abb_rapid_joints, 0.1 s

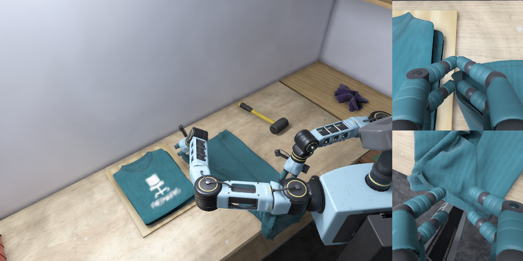R joints 92 -7 -88 98 -84 77 -35, 259 178 1011, -13 22 -97, 75 -61 -24, 27, tips 19 -22 131, 19 22 131, -19 21 131, -19 -21 131. L joints 94 87 -102 90 -116 57 -46, 518 601 982, 46 35 -82, 54 -84 -6, 0, tips 19 4 131, 19 -5 132, -19 -8 131, -19 6 130. Torso joints 718. Base. Camera -438 549 2049, 71 -1 -71, -7 -100 -5
T_ROB_R: MoveAbsJ [92.0,-7.0,-88.1,98.3,-84.0,76.8,-35.4], vmax, fine, tool0;
T_ROB_R: g_MoveTo 27.3;
T_ROB_R: Set_thumb [18.6,-22.0,131.1];
T_ROB_R: Set_index [18.6,21.5,131.2];
T_ROB_R: Set_middle [-18.6,21.4,131.1];
T_ROB_R: Set_ring [-18.6,-21.2,131.1];
T_ROB_L: MoveAbsJ [94.1,87.1,-101.5,89.9,-116.0,57.1,-46.4], vmax, fine, tool0;
T_ROB_L: g_MoveTo 0.0;
T_ROB_L: Set_thumb [18.8,3.9,131.2];
T_ROB_L: Set_index [18.6,-5.4,132.1];
T_ROB_L: Set_middle [-18.6,-8.4,130.6];
T_ROB_L: Set_ring [-18.6,6.4,129.7];
Set_torso [718.3];
Set_base [0.0,0.0,0.0];

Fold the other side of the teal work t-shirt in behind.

T_ROB_R: g_MoveTo 27.2;
T_ROB_R: Set_thumb [18.6,-22.1,131.0];
T_ROB_R: Set_index [18.6,21.9,131.1];
T_ROB_R: Set_middle [-18.6,21.5,131.1];
T_ROB_R: Set_ring [-18.6,-21.3,131.1];
T_ROB_L: MoveAbsJ [94.0,85.8,-100.9,89.7,-113.1,55.6,-47.2], vmax, fine, tool0;
T_ROB_L: Set_thumb [18.7,-19.9,116.0];
T_ROB_L: Set_index [18.6,30.6,105.1];
T_ROB_L: Set_middle [-18.6,24.4,108.3];
T_ROB_L: Set_ring [-18.6,-23.9,108.8];
